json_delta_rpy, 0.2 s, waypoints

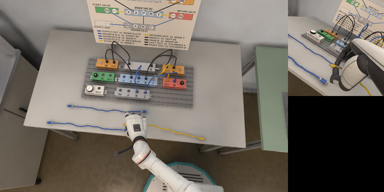R 451 432 85, 18 26 -95, 96 16 23, 0, tips 25 53 154, 26 80 156, 9 65 88, -15 62 79, -31 60 72. Base. Camera 234 315 1230, 32 4 -95, 10 -99 0

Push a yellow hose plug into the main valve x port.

{"arm": {"position": {"x": 25.1, "y": 30.0, "z": 22.3}, "rotation": {"roll": -9.0, "pitch": -8.0, "yaw": 4.8}, "thumb": {"thumb_x": 3.0, "thumb_y": 19.0, "thumb_z": -10.0}, "index": {"index_x": 4.0, "index_y": -18.0, "index_z": -11.0}, "middle": {"middle_x": 0.0, "middle_y": -0.3, "middle_z": 0.4}, "ring": {"ring_x": 0.0, "ring_y": 0.1, "ring_z": -0.2}, "little": {"little_x": 0.9, "little_y": -0.5, "little_z": 0.4}}, "base": {"forward": 0.0, "left": 0.1, "turn_left": 0.0}}
